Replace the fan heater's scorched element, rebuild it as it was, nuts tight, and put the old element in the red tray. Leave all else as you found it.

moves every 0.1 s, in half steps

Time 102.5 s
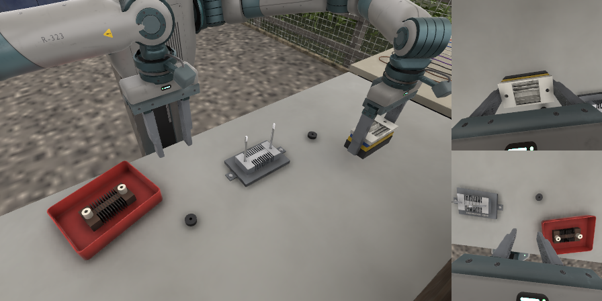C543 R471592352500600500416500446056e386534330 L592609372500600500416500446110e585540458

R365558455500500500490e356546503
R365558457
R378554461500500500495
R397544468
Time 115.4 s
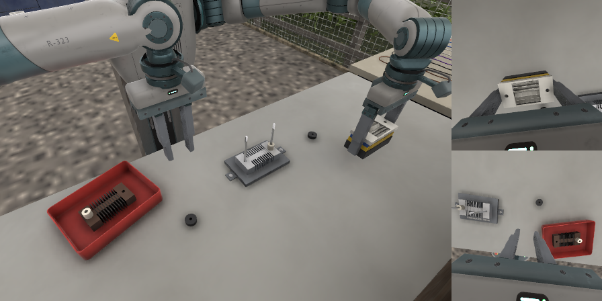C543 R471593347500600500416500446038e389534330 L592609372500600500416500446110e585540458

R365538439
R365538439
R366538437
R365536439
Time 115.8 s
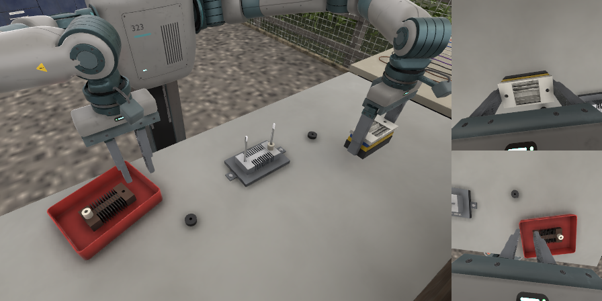C543 R450599337500600500416500446038e366540331 L592609372500600500416500446110e585540458

R365536439
R371534440
R391530450e402526533
R415522460e426522528
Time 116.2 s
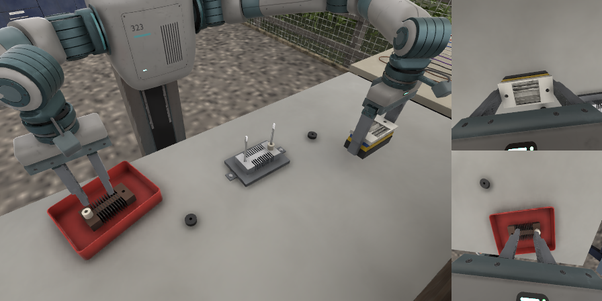C543 R432604329500600500416500446038e346547336 L592609372500600500416500446110e585540458

R448512478e458508518
hold
hold
hold
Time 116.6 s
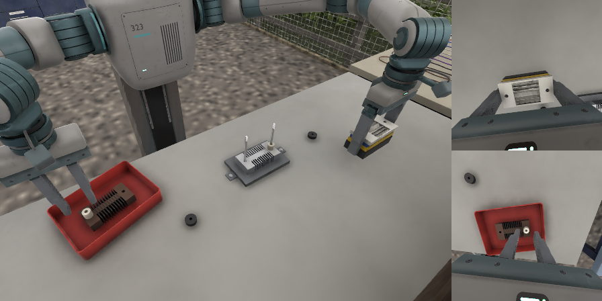C543 R423607325500600500416500446038e340548339 L592609372500600500416500446110e585540458

hold
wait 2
R503498503
hold
hold
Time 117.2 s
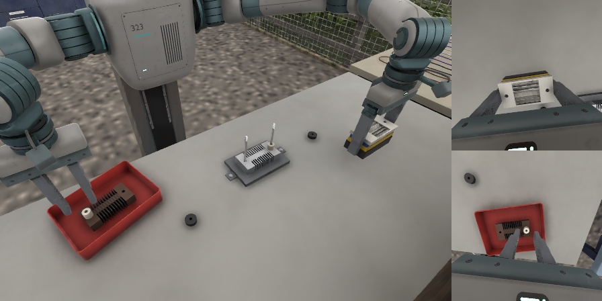C543 R424607325500600500416500446038e340548339 L592609372500600500416500446110e585540458

hold
hold
R499516504
R501534502500500500496
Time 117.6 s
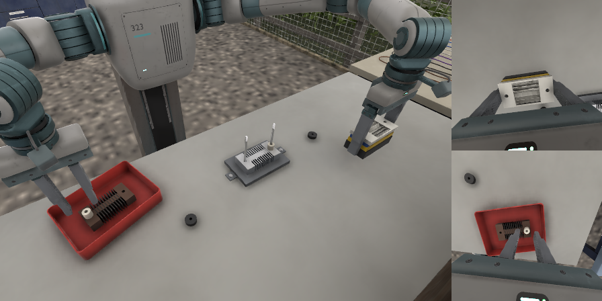C543 R424608325500600500416500446038e340548339 L592609372500600500416500446110e585540458

R501548502
R501548502
R499534502
hold
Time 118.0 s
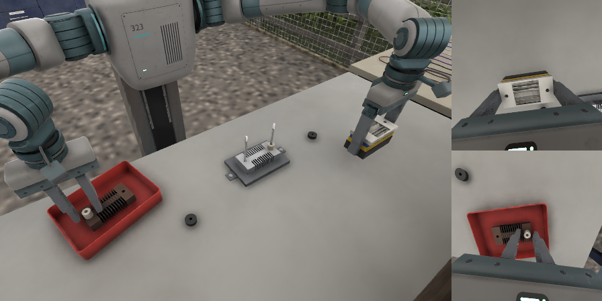C543 R424615325500600500416500446034e340551338 L592609372500600500416500446110e585540458

hold
R499500502500500500475
hold
hold
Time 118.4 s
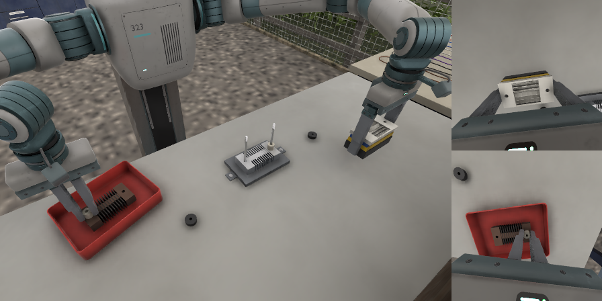C543 R424615325500600500416500446016e340551338 L592609372500600500416500446110e585540458

hold
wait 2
R499472502
R503448503
R524426513
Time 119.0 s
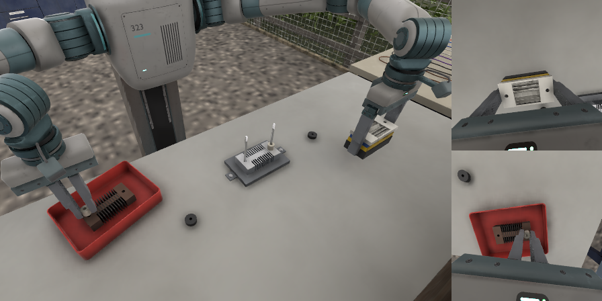C543 R424611325500600500416500446016e340551338 L592609372500600500416500446110e585540458

R547422525
R581432538e580458472
R605448549500500500500e602456468
R619460557
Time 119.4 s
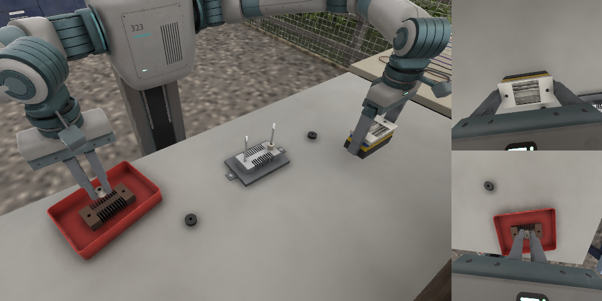C543 R437601330499600500416500446016e350544335 L592609372500600500416500446110e585540458

R624466561
R626466561
R626466561
R626466561e635464491
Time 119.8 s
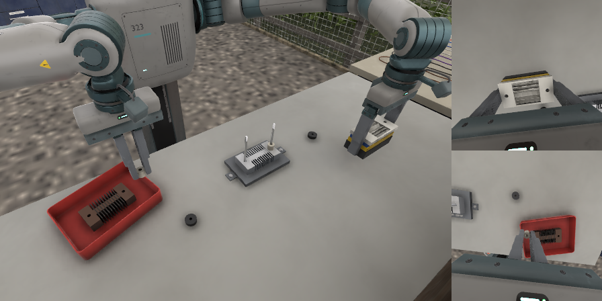C543 R457596339499600500416499446016e371539330 L592609372500600500416500446110e585540458

R626468561
R626468561
R626468561
R625466559
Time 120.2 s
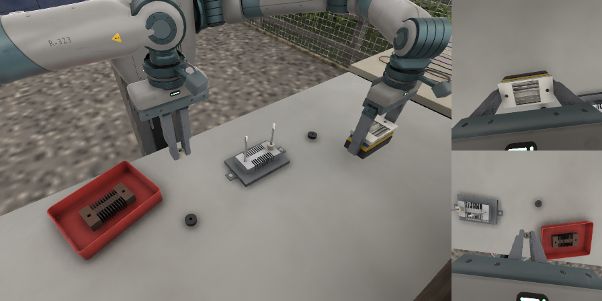C543 R477591348499600500416499446016e393533330 L592609372500600500416500446110e585540458

R625468559
R625472559e632474534
R626478561
R621486560
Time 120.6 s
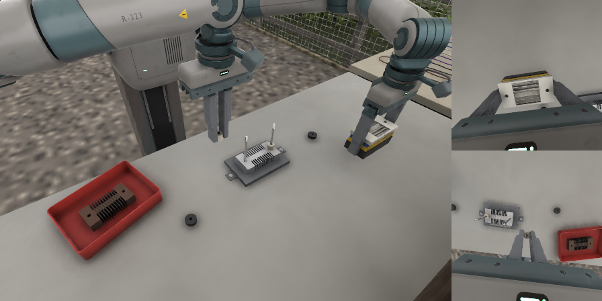C543 R498587357499600500416499446016e414528334 L592609372500600500416500446110e585540458

R610496555
R580512540
R550524524
R522524512
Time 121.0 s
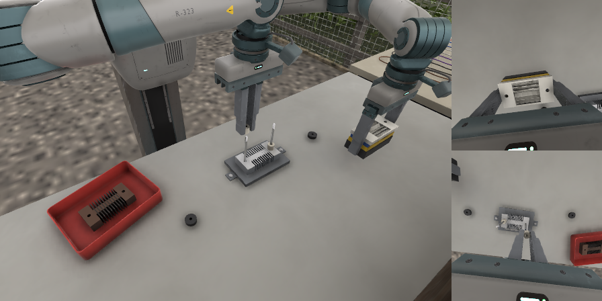C543 R511589363499600500416499446016e429528340 L592609373500600500416500446110e585540458

hold
hold
hold
hold
hold
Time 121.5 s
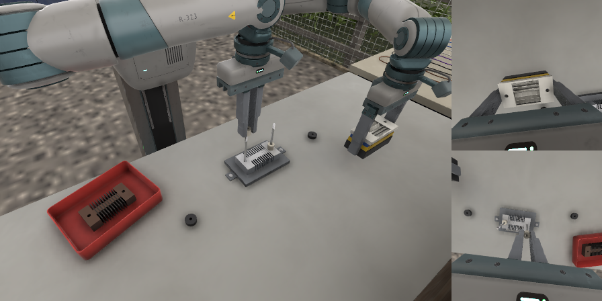C543 R512590363500600500416500446016e430530340 L592609373500600500416500446110e585540458

R496498499
R494498498
hold
R494498498
hold
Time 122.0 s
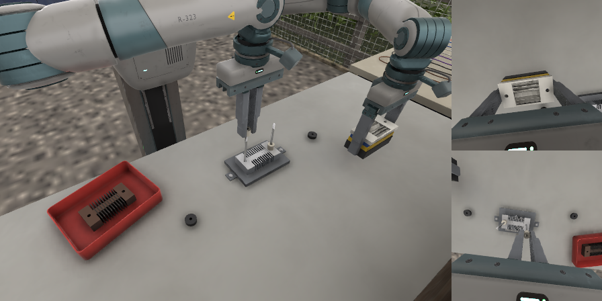C543 R511590363500600500416500446016e430530340 L592609372500600500416500446110e585540458

hold
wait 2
R498502501
R498508501
R498512501
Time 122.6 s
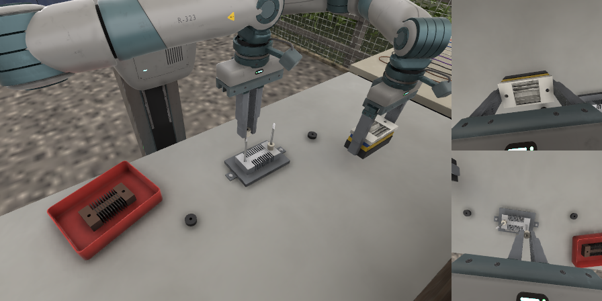C543 R511591362500600500416500446016e430530339 L592609372500600500416500446110e585540458

R496514501
R496514501
R496514501
R496512501
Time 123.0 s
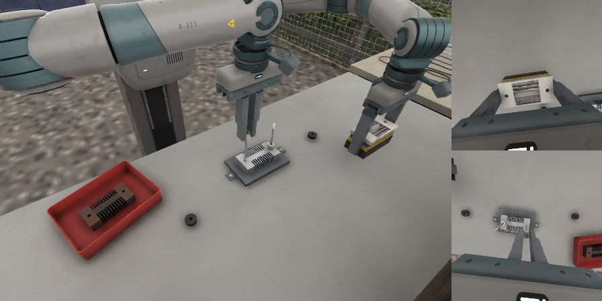C543 R511593363500600500416500446016e430531339 L592609372500600500416500446110e585540458

R498512501
R498512501
R498512501
R498512501
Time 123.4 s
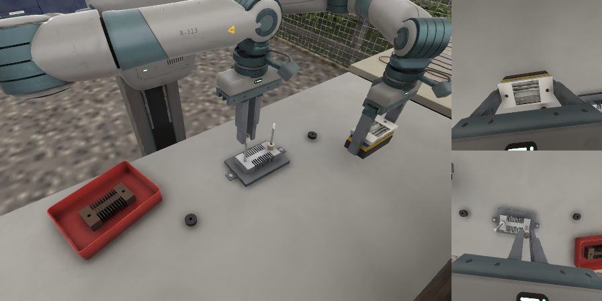C543 R511596363500600500416500446016e430533339 L592609372500600500416500446110e585540458

hold
hold
hold
hold
R496516501e501508498
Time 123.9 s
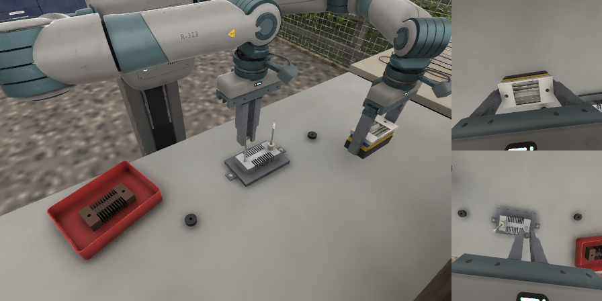C543 R511597363500600500416500446016e430533338 L592609372500600500416500446110e585540458

R496536501e503516497
R496556501
R498566501
R498564501
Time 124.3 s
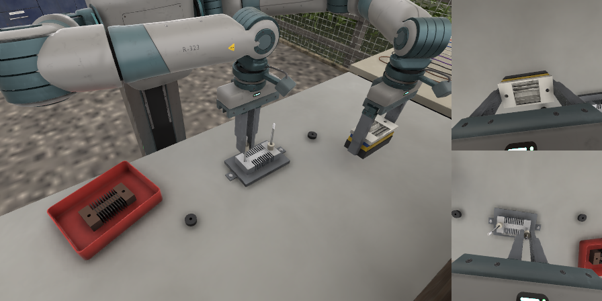C543 R511604363499600500416500446016e430536338 L592609372500600500416500446110e585540458

R498558501
R498546501
R498534501
hold
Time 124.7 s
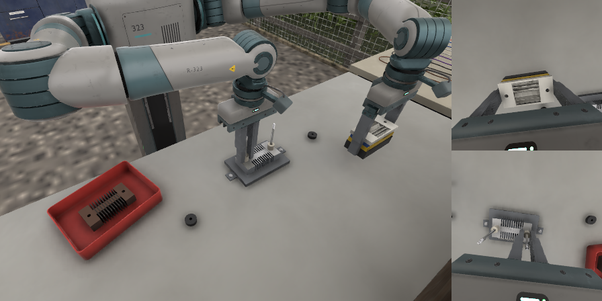C543 R511612363500600500416500446016e431541337 L592609372500600500416500446110e585540458

R496508501
hold
hold
R496502499500500500516
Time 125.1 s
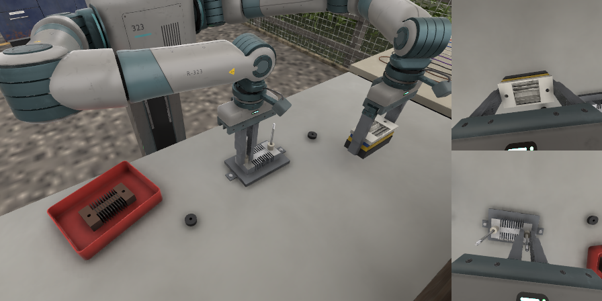C543 R511613363500600500416500446019e431542337 L592609373500600500416500446110e585540458

hold
hold
R498496501
R498482501
R498454501
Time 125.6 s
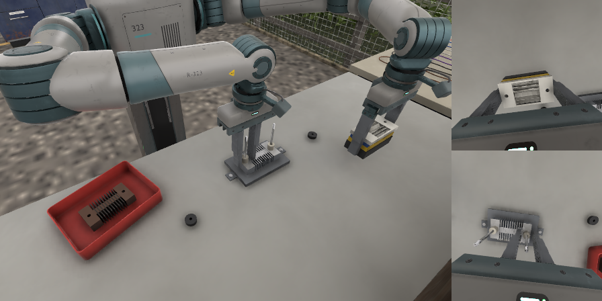C543 R511614363500600500416500446032e430542337 L592609372500600500416500446110e585540458

R498420501
R498386501
R493372496500488500500e494434515
R485372486500466500500e487440511
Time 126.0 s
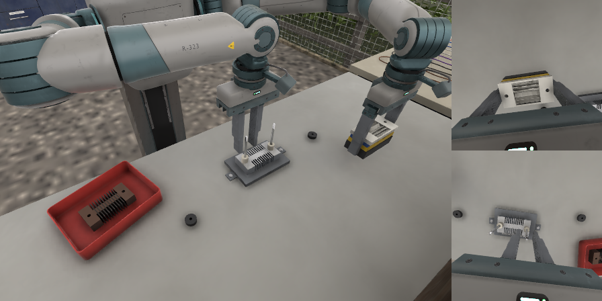C543 R511599363500600500416500445032e430535338 L592609372500600500416500446110e585540458

R475400470500432500503e475460501
R462438457500400500500
R454474446502376501500
R450494439502364501500
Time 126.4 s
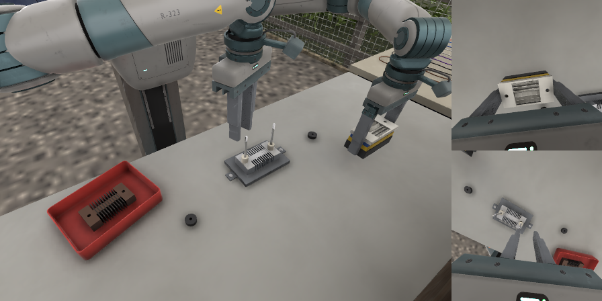C543 R507586357500600500449500414035e425530337 L592609373500600500416500446110e585540458

R448506438500358500503e454542471 L485486500
R448514438500356500500e453542473 L463468498
R448522440500356500500e451542474 L435446497
R448534438500358500500e449546476 L408426496
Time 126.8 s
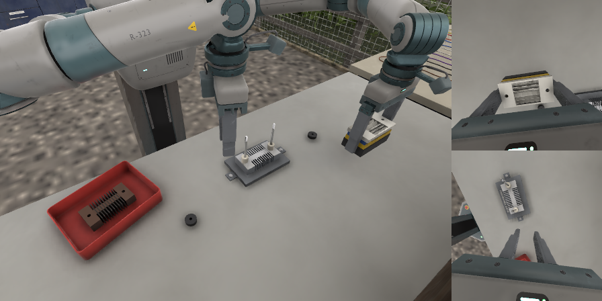C543 R499588347500600500523500403038e416537333 L588606372500600500416500446110e584538458

R448544438500360500503 L392414494
R450554439500362500500 L384408493
R450560441500362500500 L380410492
R452562441500362500500 L374424493e468450466
